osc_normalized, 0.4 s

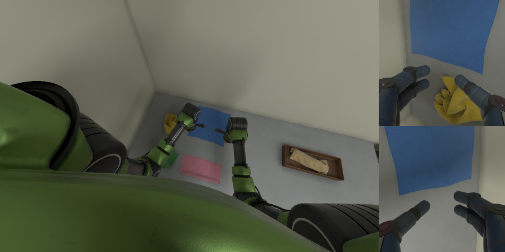R 478 -115 951, 50 0 -86, 86 1 50, 35, tips 0 -27 146, 12 26 147, -12 26 147. L 477 116 951, 50 0 -87, -87 0 -50, 36, tips 0 28 145, 12 -26 146, -12 -26 146. Base. Head 18 66. Camera 90 18 1783, 39 13 -91, 30 -95 0

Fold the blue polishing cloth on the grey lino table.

[0.384, 0.008, 0.003, 0.008, 0.036, 0.002, 0.44, 0.000, 0.000, 0.000, 0.000, 0.000, 0.000, 0.000, 0.000, 0.000, 0.382, 0.013, -0.001, 0.003, 0.036, -0.002, 0.43, 0.000, 0.000, 0.000, 0.000, 0.000, 0.000, 0.000, 0.000, 0.000, 0.000, 0.000, 0.000, 0.000, 0.000]
